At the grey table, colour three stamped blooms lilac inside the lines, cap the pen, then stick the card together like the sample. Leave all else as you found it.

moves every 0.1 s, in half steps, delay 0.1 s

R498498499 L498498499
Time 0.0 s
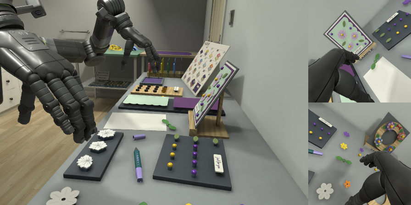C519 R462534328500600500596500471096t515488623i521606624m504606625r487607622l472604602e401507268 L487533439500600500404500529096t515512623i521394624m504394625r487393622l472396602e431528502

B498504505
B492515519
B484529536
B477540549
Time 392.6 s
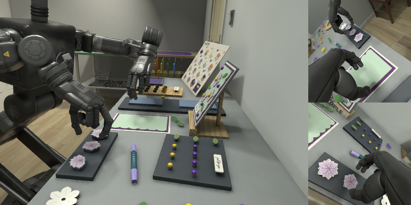C519 R460563380500600500600500490049t515515624i524579626m506577625r490540566l479539560e362524356 L485557446500600500534500594049t515485625i524421625m506421626r490460566l478461559e482529541

Rt500477499i494522499m500469462
Rt500481498i494516498m501480458
Ri496510497m501491472
Rm501499488
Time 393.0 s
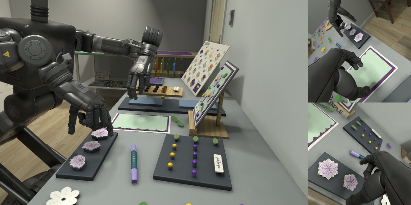C519 R460563380500600500600500490069t515489623i516603625m506544578r490540566l479539560e362524356 L485557446500600500534500594049t515485625i524421625m506421626r490460566l478461559e482529541

Rm500500496
hold
Rt500506501i499498500
R499500502t500512501i499492501
R499504502t500514500i499488500
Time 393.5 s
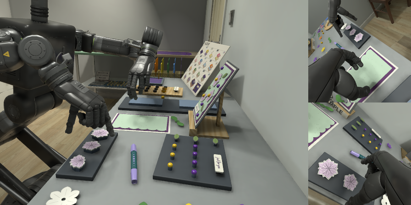C519 R460564380500600500600500490062t515494624i515598626m506544574r490540566l479539560e362524356 L485557446500600500534500594049t515485625i524421625m506421626r490460566l478461559e482529541

R497508501t500512496i500492499
R497508501500502500500t500511490
R499506502t501513484i501495491
R499506502t501508487i501490483
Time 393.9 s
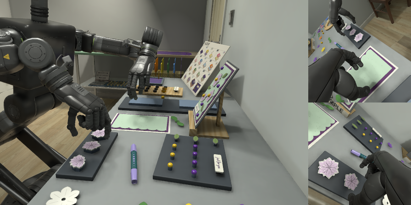C519 R460566380500600500599500490043t515508618i515589625m506544574r490540566l479539560e361524356 L485557446500600500534500594049t515485625i524421625m506421626r490460566l478461559e482529541

R499506502t500505492i501490484
R499508502t500503497i500500501
R499508502t500501499i499502502
R499508502t500500501i500499498
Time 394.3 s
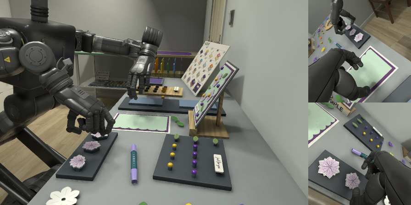C519 R460568380500600500599500490031t516517607i515582616m506544574r490540566l479539560e361524356 L485557446500600500534500594049t515485625i524421625m506421626r490460566l478461559e482529541

R500506500t500502501i501493493m500500498r500500498l500500498
R500506500t500499500i500499496m500499500r499500500l501500500
R499506502t500501499i500501501
R499508502t500504498i500499501m500500499r500500499l500500499
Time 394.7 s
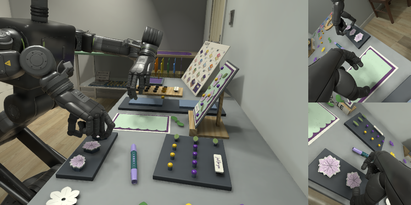C519 R460570379500600500599500490029t516516608i516578610m506543574r490540566l479539559e361525356 L485557446500600500534500594049t515485625i524421625m506421626r490460566l478461559e482529541

R497508501t500499500i500500499m500501500r501500500l499500500
R497508501t500498500i500500497l500500501
R499506502m500500501r500500501l500500501
R499506502
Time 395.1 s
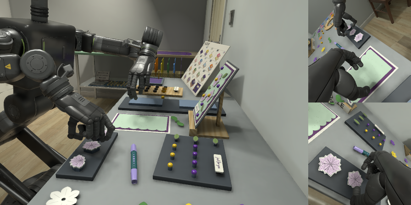C519 R460572379500600500599500490030t516516607i516578608m506544574r491540566l478539560e361525356 L485557446500600500534500594049t515485625i524421625m506421626r490460566l478461559e482529541

R499504502
hold
hold
hold
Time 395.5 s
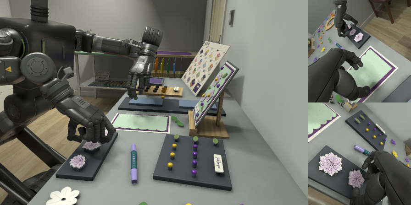C519 R460573379500600500599500490030t516516607i516578608m506544574r490540566l478539560e361525356 L485557446500600500534500594049t515485625i524421625m506421626r490460566l478461559e482529541

R499504502
R499512502
R499514502
R499510502
R498504504
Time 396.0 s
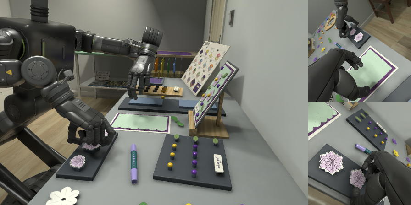C519 R460575379500600500599500489030t516516607i516578608m506544574r490540566l478539560e361526356 L485557446500600500534500594049t515485625i524421625m506421626r490460566l478461559e482529541

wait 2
R499498502t500502499i500497500
Rt500501500i500499500
Rt500503499i500496499m500500499r500500499l501500499
Rt500503500i500499500m500499500r500501500l501500500
Rt500503499i500497499l500500499
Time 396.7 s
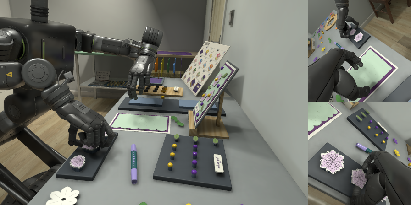C519 R460576379500600500599500489026t516519607i516576607m506543574r490540566l479539559e361526356 L485557446500600500534500594049t515485625i524421625m506421626r490460566l478461559e482529541

Rt500504499i500496499m500500498r500500498l500501498
Rm500500497r500500497l500500497
Rm500500497
Rt501503500m500500497r500500497l500500498
Rm500500497l500501498
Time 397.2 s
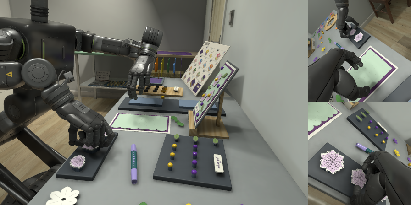C519 R460576379500600500599500489025t516519606i516575607m506543571r490540563l479539557e361526356 L485557446500600500534500594049t515485625i524421625m506421626r490460566l478461559e482529541

Ri501496500r500501498
Rm500501498r500501498
hold
hold
R498496504
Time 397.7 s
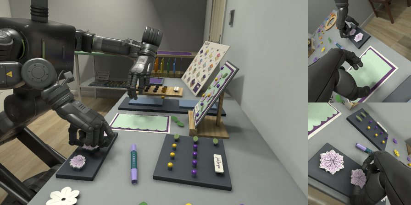C519 R460576379500600500599500489025t516520607i517575608m506544567r490541560l478540555e361526356 L485557446500600500534500594049t515485625i524421625m506421626r490460566l478461559e482529541

hold
R499494502
R499490502
R499488502
R498490504
R498494504t500505499i500495498m500500499r499501499l500500499
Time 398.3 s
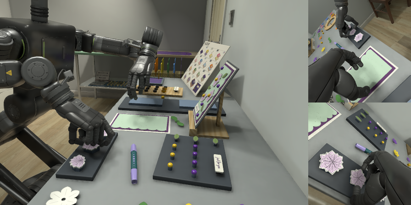C519 R460574379500600500599500489025t516520607i517574608m506544567r490541560l478540555e361525356 L485557446500600500534500594049t515485625i524421625m506421626r490460566l478461559e482529541

Rt500506499i500494498m500500498r499501498l500501498
Rm500500497
Ri501494498m500500497r500501498l501501498
R499498502t501506498r500501498l500501498
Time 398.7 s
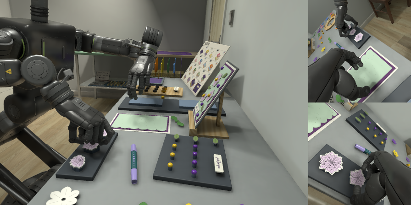C519 R460574379500600500599500489024t516520607i516574607m506544565r490542558l478541553e361525356 L485557446500600500534500594049t515485625i524421625m506421626r490460566l478461559e482529541

Rm500501498
R499496502
R499494502
R499494502
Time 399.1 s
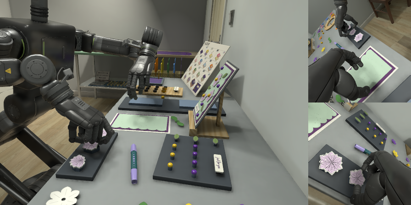C519 R460573379500600500599500489022t516522606i517572606m506545563r490543557l478542551e361525356 L485557446500600500534500594049t515485625i524421625m506421626r490460566l478461559e482529540

Rt501506500i501495500r500500499
R500496504
Rt500504500i500497500
Rt500502500i500499500m500499502r500500501l501499501
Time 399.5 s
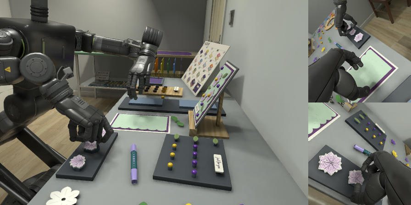C519 R460572379500600500599500489017t517525606i517568606m506545563r490543556l478542551e361525356 L485557446500600500534500594049t515485625i524421625m506421626r490460566l478461559e482529540

Rm500499503r500499502l501499502
Rr500499503
Rm500500502
Rt501503500i501497500
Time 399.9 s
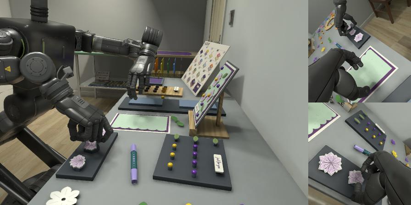C519 R460572379500600500599500489015t516526605i517568607m506544566r490542559l478541553e361525356 L485557446500600500534500594049t515485625i524421625m506421626r490460566l478461559e482529540

R501500503l500499501
Rt501503500i501496500
Rt500504500i500496499
R498500504t500505500i500496499m500500499r500500499l500501499
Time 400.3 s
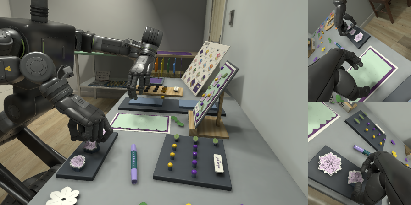C519 R460572379500600500599500489013t517527605i518566607m506545566r490542559l478540554e361525356 L485557446500600500534500594049t515485625i524421625m506421626r490460566l478461559e482529541

R498500504t501506500i501495499m500500498r500501498
Rt501505500l501501498
Rt501504500i501496499m500500498r500501498
Rt501503500i500496499l500501498
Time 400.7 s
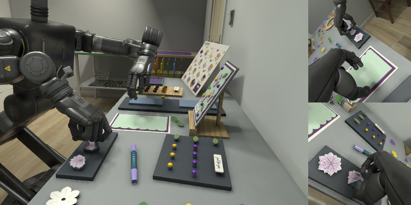C519 R460572379500600500599500489006t517533604i518562606m506545564r490543557l478541552e361525356 L485557446500600500534500594049t515485625i524421625m506421626r490460566l478461559e482529541

Rt501503501i500496499
Rt501502501i500496499m500500499
Rt501502501i501496499
Rt501502501i501496499r500500499
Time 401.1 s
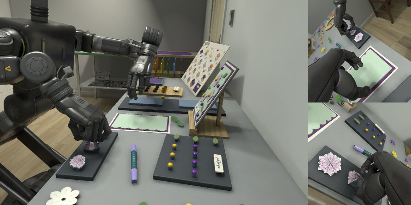C519 R460572379500600500599500489000t517537603i518560606m506545563r490543556l478542551e361525356 L485557446500600500534500594049t515485625i524421625m506421626r490460566l478461559e482529541

R500500504t501502501i501496499
Rt500500501
R500502504t500499502i500498500m500500502r500500501l501499501
Rt500499502m500500503r500499503l501499502
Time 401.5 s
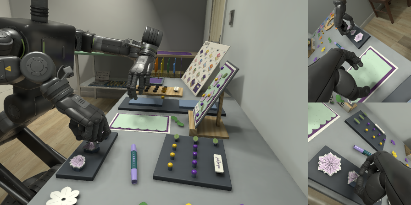C519 R460572379500600500599500489000t518539603i519557606m506545563r490543556l478542551e361525356 L485557446500600500534500594049t515485625i524421625m506421626r490460566l478461559e482529541

R498504504t500500502i500498500l501499503
R498506504m500500502
hold
Rt500499501i500498500
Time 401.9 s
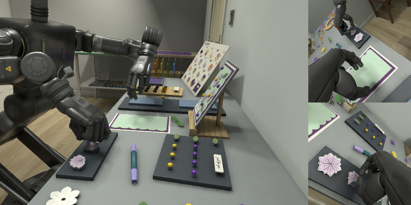C519 R460572379500600500599500489000t517541603i519556606m506544566r490542559l479541553e361525356 L485557446500600500534500594049t515485625i524421625m506421626r490460566l478461559e482529541

hold
Rt500498502i500500501
hold
R496498503t500497503i499502501m500500502r500500502l501499501
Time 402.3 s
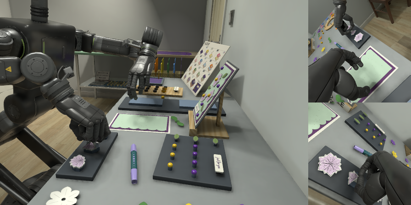C519 R460572379500600500599500489000t517541603i519555606m506544566r490542559l479541554e361525356 L485557446500600500534500594049t515485625i524421625m506421626r490460566l478461559e482529540

R496494503t500495503i499503501m500499505l501498503
R496492503t500490503i499508501m500500505r500498507l500499502
R497492501t501494503i500503501m500501504l500500502
R497490501t501489502i499507500m500500502l500500502
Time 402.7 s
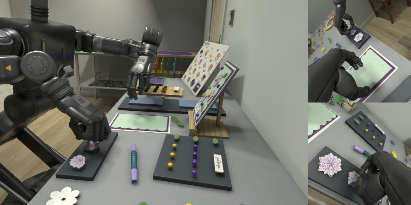C519 R460572379500600500599500490003t517535605i518561608m506544571r490540563l479539556e361525356 L485557446500600500534500594049t515485625i524421625m506421626r490460566l478461559e482529541

R499486502t500495501i499503500m500500502
R499480502t499492500i498509498l500500502
R499478502t500498500i500503499m500500502l500500502
R499480502t499494501i499506500
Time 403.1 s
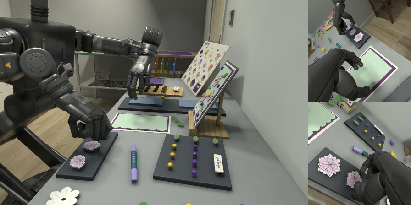C519 R460568379500600500599500489016t517526607i517569607m506544573r490540566l479539558e361524356 L485557446500600500534500594049t515485625i524421625m506421626r490460566l478461559e482529541

R499484502t500495500
R499490502
R499494502t500498499i500501500
hold
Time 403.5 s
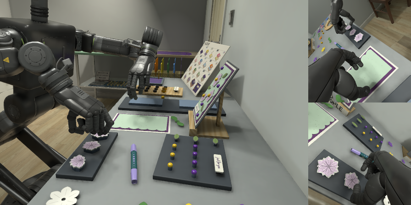C519 R460567379500600500599500490022t517521607i517572608m506544574r490540566l479539559e361524356 L485557446500600500534500594049t515485625i524421625m506421626r490460566l478461559e482529541

hold
Rt500499501i500501502
Rt500495508i498508510
Rt501484516i498520516
Rt501474516i499527513
Rt499472508i501521506
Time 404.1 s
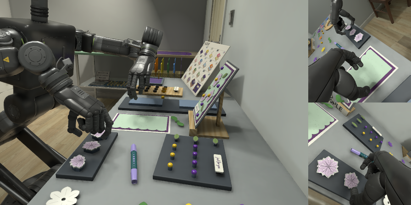C519 R460567379500600500599500490046t518507622i514592624m506544574r490540566l479539559e361524356 L485557446500600500534500594049t515485625i524421625m506421626r490460566l478461559e482529541

Rt498481501i501510501
Rt497491499i500506499
hold
Rt499499500
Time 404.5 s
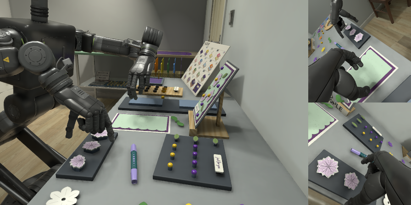C519 R460567379500600500599500490072t515488623i515605624m506544574r490540566l479539559e361524356 L485557446500600500534500594049t515485625i524421625m506421626r490460566l478461559e482529541

Rt500505501i500496501
Rt500511502i500488502
R498498504t500511501i500483501
Rt500513500i500486500
Rt500510500i500489500
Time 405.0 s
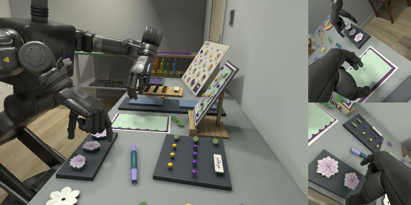C519 R460567379500600500599500490054t515498625i515591625m506544574r490540566l479539559e361524356 L485557446500600500534500594049t515485625i524421625m506421626r490460566l478461559e482529541

R499498502t500511500
Rt500506500i500494500
Rt500505500i500495500
Rt500504500i500496500
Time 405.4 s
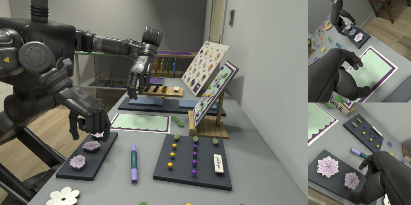C519 R460567379500600500599500489039t515509624i515582625m506544574r490540566l479539559e361524356 L485557446500600500534500594049t515485625i524421625m506421626r490460566l478461559e482529541

hold
Rt500503500
Rt500501500i500498500
Rt500505500i500493500m500500499r500501499l500500499
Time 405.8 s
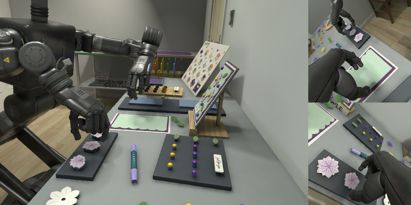C519 R460567379500600500599500490033t515513625i515578625m506544574r490540566l479539559e361524356 L485557446500600500534500594049t515485625i524421625m506421626r490460566l478461559e482529541

Rt500501500i500499500m500499500r500501500l500500501
Rt500501500i500501500
Rm500500501
R499498502i500502500
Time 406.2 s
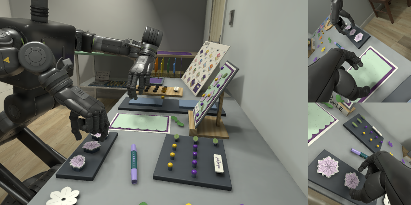C519 R460567379500600500599500490031t515515625i515578625m506544574r490541566l478539560e361524356 L485557446500600500534500594049t515485625i524421625m506421626r490460566l478461559e482529541

hold
R498500504
R498500504
R498500504
R499500502
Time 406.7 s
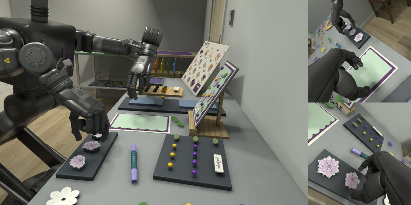C519 R460567379500600500599500490031t515515625i515579625m506544575r490541566l478539560e361524356 L485557446500600500534500594049t515485625i524421625m506421626r490460566l478461559e482529541

hold
R499500502
hold
R500500504
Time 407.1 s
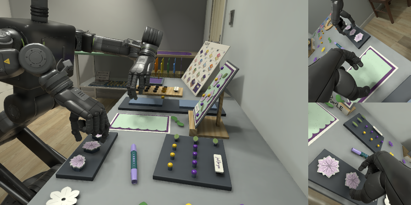C519 R460568379500600500599500490031t515515625i515579625m506544575r490541566l478539560e361524356 L485557446500600500534500594049t515485625i524421625m506421626r490460566l478461559e482529541

hold
R498500504
hold
hold
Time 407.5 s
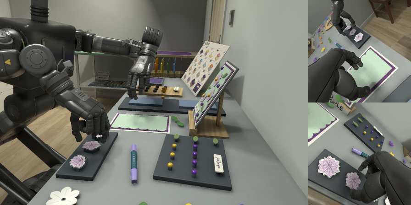C519 R460568379500600500599500490031t515515625i515579625m506544575r490541566l478539560e361524356 L485557446500600500534500594049t515485625i524421625m506421626r490460566l478461559e482529541

R499498502
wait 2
R498506504499500497500
R498512504498500495500
R498516504
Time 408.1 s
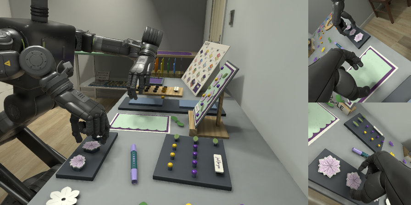C519 R460570380501600500599498490031t515515625i515579625m506544575r490541566l478539560e360525356 L485557446500600500534500594049t515485625i524421625m506421626r490460566l478461559e482529541

R499514502
R499512502
R499508502
hold
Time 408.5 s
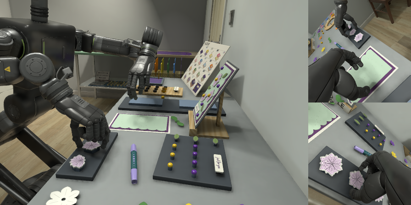C519 R460573380502600500599498490031t515515625i515579625m506544575r490541566l478539560e360525356 L485557446500600500534500594049t515485625i524421625m506421626r490460566l478461559e482529541

hold
Rt500503500i500497500
Rt500505500i500495500
R499498502t500505500i500495500
Rt500504499m500500499r500500499l501500499
Rt501508499i501492499m500500497r500500497l501500497
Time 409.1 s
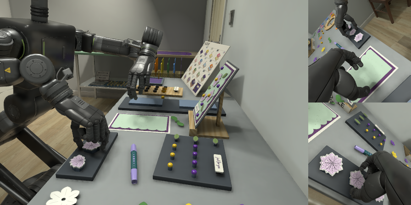C519 R460573380502600500599498489027t515518625i515576626m506544575r490541566l478539560e360525356 L485557446500600500534500594049t515485625i524421625m506421626r490460566l478461559e482529541

Rt501511498i501489498
Rm500500497r500500497
Rt500512498i501488498m500500497r500500497l501500497
R498496504m500500497
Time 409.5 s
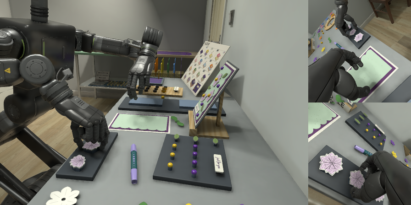C519 R460573379502600500599498489025t515519624i515574625m506544571r490541563l479539557e360525356 L485557446500600500534500594049t515485625i524421625m506421626r490460566l478461559e482529541

Rm500500497r500500497
Rm500500497r500500497l500500498
R498494504
R498490504t501511498m500500497r500501497l500500498
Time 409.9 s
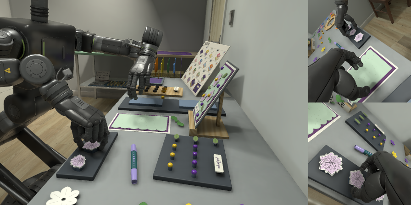C519 R460573379502600500599498489024t515520624i514574625m506544567r491540559l479540554e360525356 L485557446500600500534500594049t515485625i524421625m506421626r490460566l478461559e482529541

R498488504
R500488504t503509499i502490499m500500497l500501498
R500488504t503509498i502490498m500501498r499501499
R500488504m500501498r499501499
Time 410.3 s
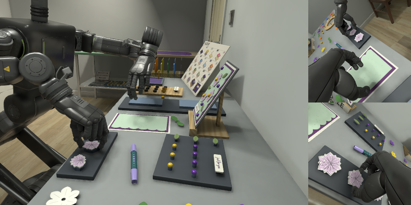C519 R460572379502600499599498489022t514521624i515573625m506544564r491541557l479540552e360525356 L485557446500600500534500594049t515485625i524421625m506421626r490460566l478461559e482529541

R499488506t503512498i502488498l500501499
R499490506r500501499
hold
Rt502507500i501493499l500501500
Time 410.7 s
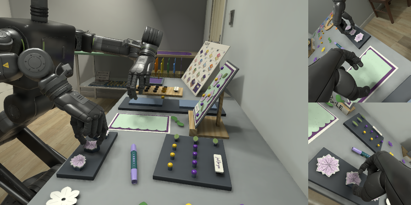C519 R460570379503600499599497489011t515529623i516565624m506545563r490542556l478541551e360524356 L485557446500600500534500594049t515485625i524421625m506421626r490460566l478461559e482529541

Rt501505500i500494499
Rt501505500i500494499
Ri500496500
Rt502504499i501495499
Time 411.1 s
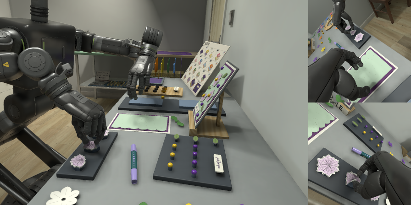C519 R460570379502600499599497489004t514534623i516561624m506545563r490543556l478542551e360524356 L485557446500600500534500594049t515485625i524421625m506421626r490460566l478461559e482529541

Rt502502500i500497500
R500500504t503503499i501496499
Rt502503499
Rt503506499i501494499
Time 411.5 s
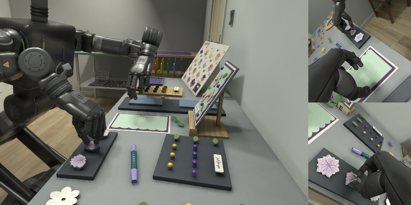C519 R460569379502600499599498489003t515534623i516560624m506545563r490543556l478542551e360524356 L485557446500600500534500594049t515485625i524421625m506421626r490460566l478461559e482529541

hold
R497500505t502506499i500495499
Rt502503500i500498500
Rt502502500m500500501r500500501l501499501
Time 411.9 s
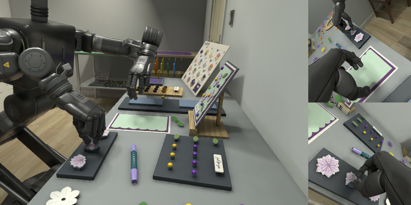C519 R460570379502600500599498489000t515537623i516557624m506545563r490543556l478542551e360524356 L485557446500600500534500594049t515485625i524421625m506421626r490460566l478461559e482529541

Rt502500501i500499500m500500502
Rm500500503r500499502l501499502
Rt501499500i500499500m500500502
R499504506t501500500i500499500m500500499r500500499l500501500
